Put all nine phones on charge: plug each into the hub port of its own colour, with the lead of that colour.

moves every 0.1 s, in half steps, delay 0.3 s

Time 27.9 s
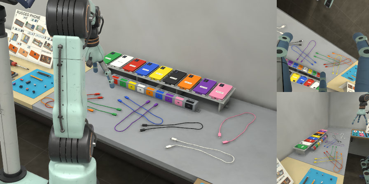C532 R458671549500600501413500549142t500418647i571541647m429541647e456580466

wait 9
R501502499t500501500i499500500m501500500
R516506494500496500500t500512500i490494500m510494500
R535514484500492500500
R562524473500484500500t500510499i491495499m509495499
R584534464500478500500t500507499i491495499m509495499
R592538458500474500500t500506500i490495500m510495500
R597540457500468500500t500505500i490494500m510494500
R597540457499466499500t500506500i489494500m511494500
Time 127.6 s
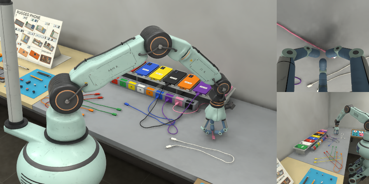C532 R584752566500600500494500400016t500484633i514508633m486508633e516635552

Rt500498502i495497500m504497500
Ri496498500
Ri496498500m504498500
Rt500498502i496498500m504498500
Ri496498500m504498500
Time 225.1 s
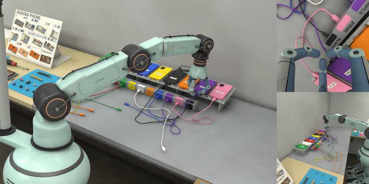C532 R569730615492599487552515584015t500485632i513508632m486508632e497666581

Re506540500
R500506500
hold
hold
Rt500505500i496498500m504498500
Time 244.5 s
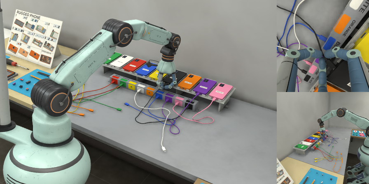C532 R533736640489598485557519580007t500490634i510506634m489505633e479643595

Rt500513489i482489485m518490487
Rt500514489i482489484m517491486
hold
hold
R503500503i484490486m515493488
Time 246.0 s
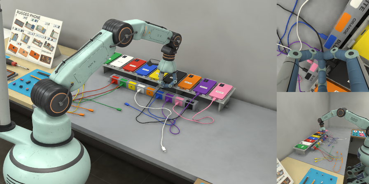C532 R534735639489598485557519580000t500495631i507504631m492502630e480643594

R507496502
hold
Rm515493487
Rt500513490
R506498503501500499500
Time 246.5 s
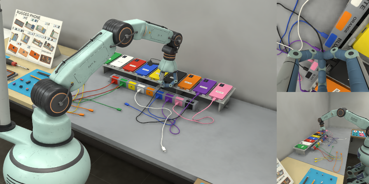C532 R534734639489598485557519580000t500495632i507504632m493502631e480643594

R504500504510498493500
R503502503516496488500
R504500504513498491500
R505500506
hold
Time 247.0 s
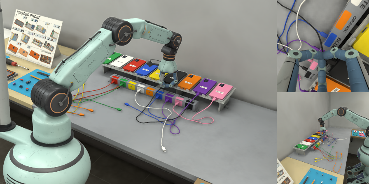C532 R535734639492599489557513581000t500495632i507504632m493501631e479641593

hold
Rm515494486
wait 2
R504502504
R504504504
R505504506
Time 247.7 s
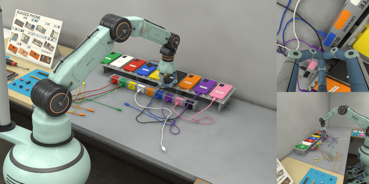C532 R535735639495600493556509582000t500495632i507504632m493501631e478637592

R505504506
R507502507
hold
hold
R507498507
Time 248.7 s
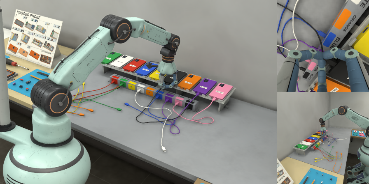C532 R535736639495600493556509582000t500495632i507504632m493501631e478638592

Rt500508494i487493490m511497491
Rt500498498i497498496m502502497
Rt500491501i505503500m495505501
Rt500491501i506504501m495505502
Rt500492501i505505501m495505502
Rt500495501i503504501m498502501
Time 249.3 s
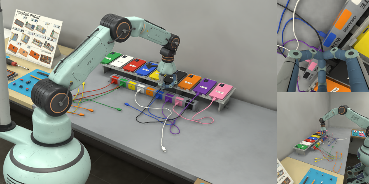C532 R535735639495600493556508582000t500494632i507503632m492502631e478637592

Rt500499500
Rt500501500i501503501
Rt500502500i500502500
Ri499502500
Ri498500500
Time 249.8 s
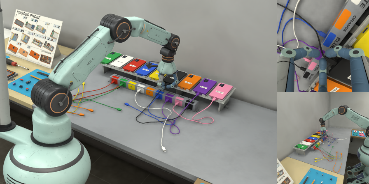C532 R535735639495600493556508582015t500484633i514507633m487507633e478637592

Ri498499500
Ri498498500
hold
hold
R500494500i499499499
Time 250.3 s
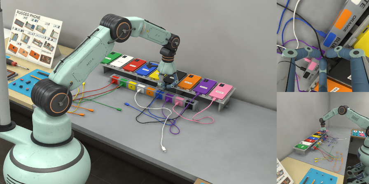C532 R535735639495600493556508582014t500486633i513509633m487507633e478637592

R497486500
R487478501500494500500i499499499
R471472507500486500500
R440468515503472500500i500501500
R411470522504460502500t500498500i502501500m499501500
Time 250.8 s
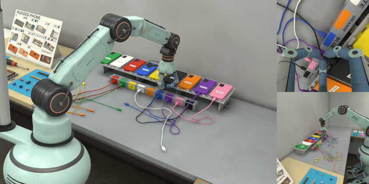C532 R535734639495600493556508582013t500486633i512507633m487507633e477636591

R396480525504450502500
R394494527504446502500
R391500527506442503500
R393500525506442503500
R393506525504440502500
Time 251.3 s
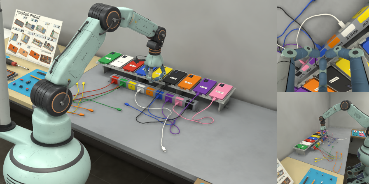C532 R516727643497600495529506595015t500484633i513507632m487508633e466624591

R397514524503442500500
R398524526504444502500
R398530526504442502500
R398536526503440500500
R403536524503444500500
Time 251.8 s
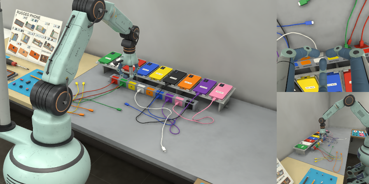C532 R487729651499600497473503596016t500484633i514508632m487508633e451616592

R404536523503444500500
R413532521503446500500
R440524515503462500500
R464516508501478501500
R483506505501488501500
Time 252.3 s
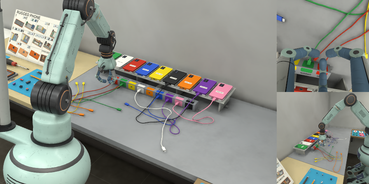C532 R462737657500600499430501572016t500484633i514508632m487508633e441616597

hold
hold
hold
hold
R499522487
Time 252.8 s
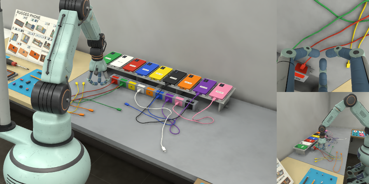C532 R449742660500600500414500551016t500484633i514508632m487508633e437618600

R498546477
R499558479
R499556487
R499540493
R500524497499500499500
R500512500
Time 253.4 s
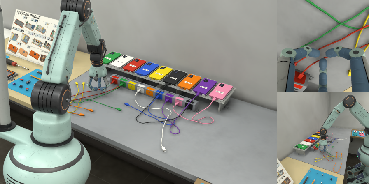C532 R449750657500600501414500551016t500484633i514508632m487508633e438620602

hold
Rt500505500i502501502m504498500
hold
Rt500505500m504498500
Rt500504500m504498500
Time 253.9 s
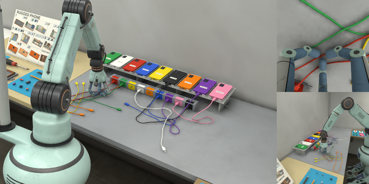C532 R449755656500600500414500551016t500484632i513508630m487508632e439623605

Rt500504500i502502502m504498500
Rt500504501m504498501
Rt500504501m504498501
Rt500504500m504497500
Rt500501499m501499499
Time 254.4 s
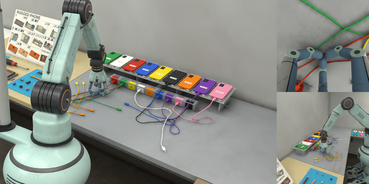C532 R449756656500600500414500551007t500491632i514508630m492505632e439623605

Rt500503498i498499500m504496497
Rt500506496i494497498m508495494
Rt500508495i492496497m510493493
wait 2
R499502499
R496490496
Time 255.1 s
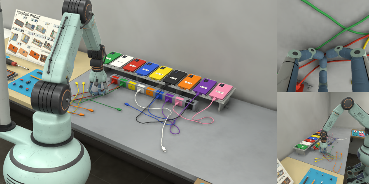C532 R449755656500600500414500551005t500493633i513508630m493505633e439623605

R482484487t500508495
R463484474i498498499m511492492
R451490464
R448500461t500508494
R459506470i497498498
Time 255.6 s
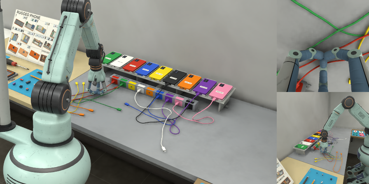C532 R446753654500600500414500551000t500494633i508505629m493506633e438622603

R479512484
R493512495t500506495i498499499m509493493
R499506499t500499498i502501501m502497496
Rt500489501i507504503m493502499
Rt500488499i508504503m490504499
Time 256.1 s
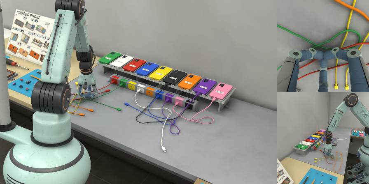C532 R436754647501600500414500551000t500494633i508505629m493505633e433618601

Rt500489500i507504503m490505501
Rt500495499i505503502m494503501
Ri504502502
hold
Ri503502502
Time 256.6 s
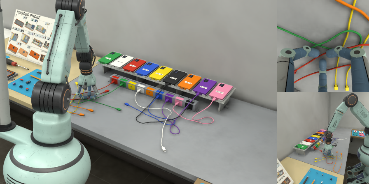C532 R436755647500600500414500551020t500482633i515509632m484509633e433618601

hold
R500494500t500502500i499500500m502499499
R500478500t500504498i495497497m505497497
R511466509t500501500i498499499m502499499
R530462524t500503499i495497498m505498498
R547466539t500500501i500500501m500500501
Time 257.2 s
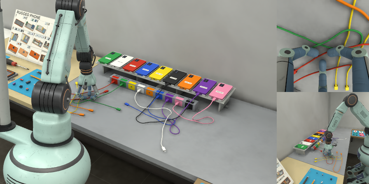C532 R436754647500600500414500551023t500481632i517510633m483509633e433618601

R553476543t500502499i497498499m503498499
R555482545t500500501i500500501m500500501
R553482543i501500501m499501501
R542486534
R529490522
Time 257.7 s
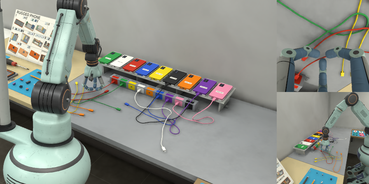C532 R445745654500600500414500551014t500484632i513508631m487507631e436616598

R515496511
hold
R501500501
hold
hold
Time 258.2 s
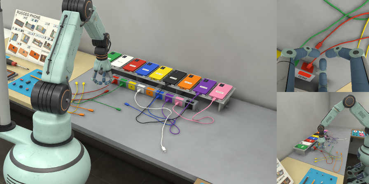C532 R455742662500600500414500551015t500484633i513508632m487508632e440619601

R494500500501484501500
R490500501501466501500
R489500502500458500500
R490502501500456500500
R494502503500472500500
R499500501
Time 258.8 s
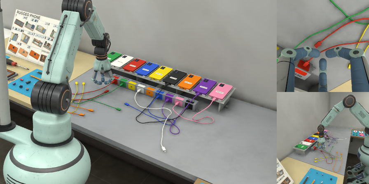C532 R454742662500600500407500536015t500484633i513508632m487508632e440619600

hold
hold
R501500499500508500500
R503500497500520500500
R504500496500536500500
R506500495500550500500
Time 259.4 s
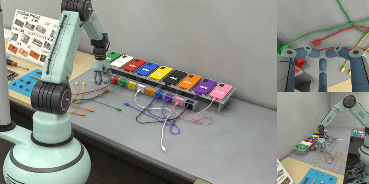C532 R453742662500600500402500520015t500484633i513508632m487508632e439619601

R505500493500564500500
R505500493500570500500
R507500493500574500500
R507500493499576501500
R506500495499576501500
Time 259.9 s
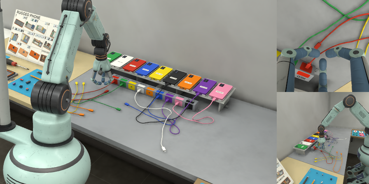C532 R454742661500600500417500556015t500484633i513508632m487508632e439619600

R506500495499574499500
R507500493499574499500
R507500493500576500500
R506500495500576500500
R506498495500574500500
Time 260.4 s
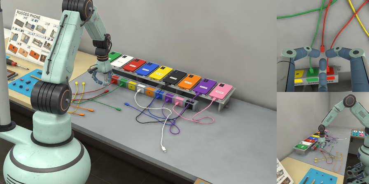C532 R456742660500600500474500597015t500484633i513508632m487508632e440618599

R506498495500574500500
R506500495500570500500
R504500496500550500500
R503500497500530500500
R501500499500514500500
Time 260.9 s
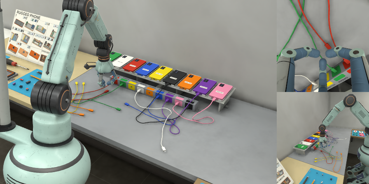C532 R458742658500600500544500590015t500484633i513508632m487508632e441617598

hold
hold
R490504504500500500500
R481508506
R476518506
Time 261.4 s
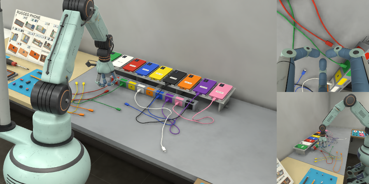C532 R459742657500600501567500574015t500484633i513508632m487508632e441617598

R476530506499502499500
R486540505
R499542501
R509532498500502500500
R511520498
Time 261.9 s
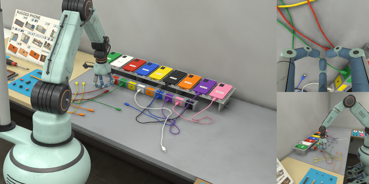C532 R454746658500600500567500574015t500484633i513508632m487508632e440619601

R509522498
R504526499
R500518500
Rt500499501i496498500m504498500
Rt500498502
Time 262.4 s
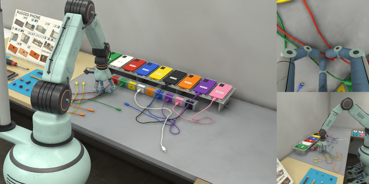C532 R455754658500600500568500573015t500484633i514507632m487508632e441624605

Ri500500501
Rt500503499i494497496m505497496
Rt500509496i488493490m512493490
Rt500513493i483490485m517491485
Ri487492489m513493489
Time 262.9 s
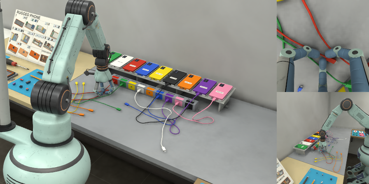C532 R455755658500600500568500573013t500484631i512507632m488507633e442625605

Rt500507498i490494494m509495494
R500502500t500502501i492497497m507498497
R500496500t500500502i495499499m504499499
R500488500t500498503i498500500m502501501
R500480500t500499502i497500499m502500500
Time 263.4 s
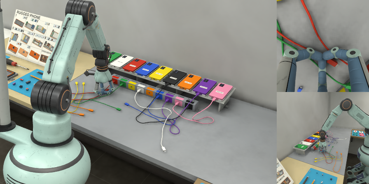C532 R455756658500600500568500573001t500491628i508503629m493502629e442625606

R500476500m503500499
R500472500t500501500i497499498m503499498
R500472500t500502500i496498498m504499498
R500482500t500502499i495498497m505498497
Rt500503499i494497497m506498497
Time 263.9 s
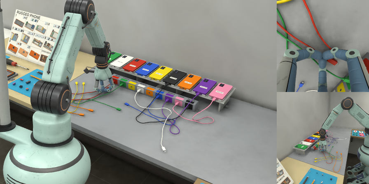C532 R455751658500600500568500573001t500490630i507504631m493503631e441623604

Rt500504498i493497496m507497496
hold
Rt500505497i492496495m508496495
hold
hold
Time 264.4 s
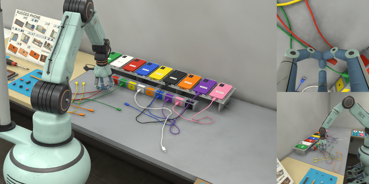C532 R455748658500600500568500573000t500491631i507503631m493503631e441621602

Rt500504498
R501498501
R517494506499498501500m509497495
R538482511497494503500i491497494m509497494
R559456519495488507500t500504497
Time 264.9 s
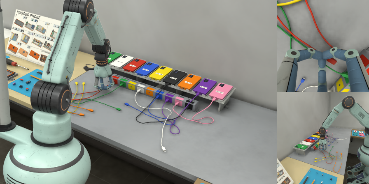C532 R455748658500600500568500573000t500492631i507502632m493502632e441621602

R574434527493484510500
R579438539491480511500
R575454545492478512500t500506496i489495492m511496492
R552482542495484510500t500507495i488494491m513495491
R527504529497490506500t500509494i486493489m514494489
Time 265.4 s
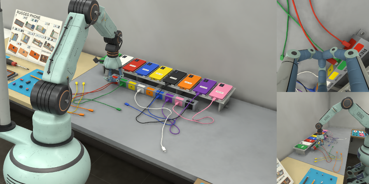C532 R469737663495600495560507579000t500493631i507502632m493502632e446622601

R512508516t500508495i487494490m513494490
Rt500505497i491497494m510497494
hold
hold
Rt500506496i490495492m511495492
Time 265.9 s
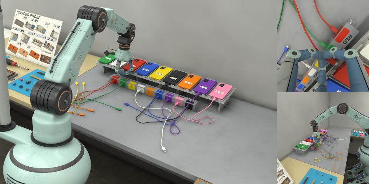C532 R479734671489599490550514585000t500493631i507502632m493502632e453633607

Rt500507495i488494491m513494491
Rt500509493i485493488m515493488
R500500500503500500500t500510492i484492486m517492486
R501502501504500502500t500512491i482491484m518491484
R501502501507500502500t500511491i483492485m518492485
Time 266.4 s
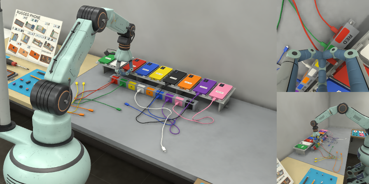C532 R479734671489599490551514585000t500493632i507503633m493502633e453633607

R503502503511498503500t500507495i488495491m513495491
R501502501515498505500t500505496i490496493m510497493
R501502501515498505500
R501500499511498503500
R500500500507500502500t500506496i489495492m512495492
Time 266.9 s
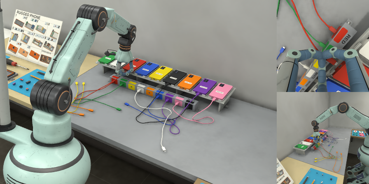C532 R479735671487599497549509586000t500493632i507502633m493502633e453631605

R501500501504500502500t500508494i487494490m513494490
Rt500509493i486493488m515494488
Rt500511492i484492486m517493486
Rt500512491i483491485m518492485
Rt500510492i484492486m517493486
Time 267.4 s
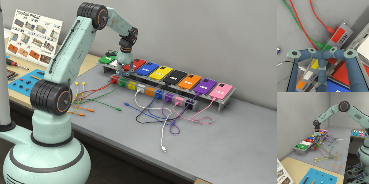C532 R480735672485599505549503587000t500493632i507502633m493502633e454628602

Rt500507495i489495491m512495491
R499500501503502500500t500506496i490496493m511496493
R499500501506504503500
R499498501505504506500
R500498503507504507500t500507495i489495491m512495491
